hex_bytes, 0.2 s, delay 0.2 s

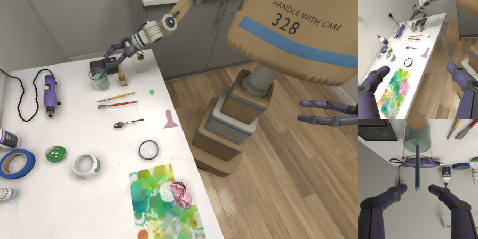R -269 556 566, -85 45 -27, 29 -2 -96, 36, tips 0 -27 146, 0 25 147. L 353 334 213, -77 50 39, 62 44 65, 99, tips 0 57 147, 0 -58 147. Camera 718, 8 89 46, 100 -9 0

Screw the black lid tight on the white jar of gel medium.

8F3A1575F7668ECBF73D78008008008008008007B57507E882E93593271D80073681280092B7FC
